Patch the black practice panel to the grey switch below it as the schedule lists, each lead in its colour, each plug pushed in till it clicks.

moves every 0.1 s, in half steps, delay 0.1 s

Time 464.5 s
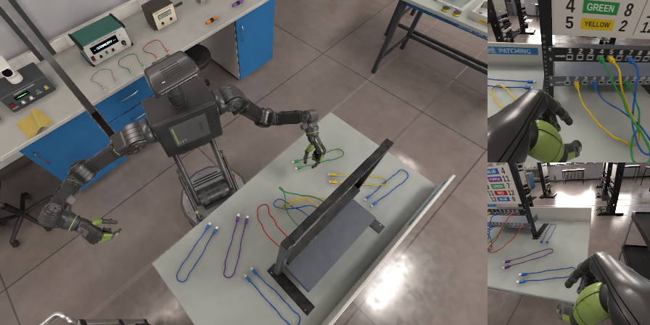C560 R360759328552577538559500419014t515526624i515567625m506544574r490540566l478539560e305761391 L564791412457577452425500566015t515474624i515432626m506456574r490460566l479461560e513794487

L508526540500538500500
L508528542500538500500
L508536542500536500500
L508548540502534500500
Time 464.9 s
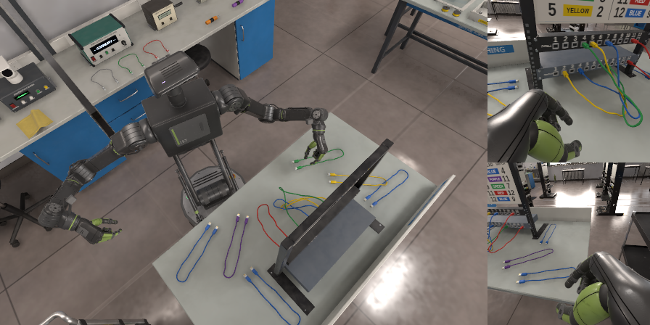C560 R360759328552577538559500419014t515526624i515567625m506544574r490540566l478539560e305761391 L565797422446576465446500584015t515474624i515432626m506456574r490460566l479461560e518789490

L507560533502532500500
L506568529500528500500
L503572523500522500500
R500498500 L503568519502516498500
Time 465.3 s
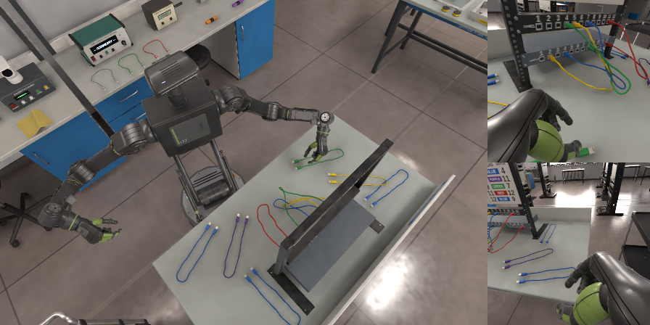C560 R360759328552577538559500419014t515526624i515567625m506544574r490540566l478539560e305761391 L566811429439576478466500594015t515474624i515432626m506456574r490460566l479461560e521787489

L502550512502510498500
L501530508500506500500
L499514504500504500500
hold
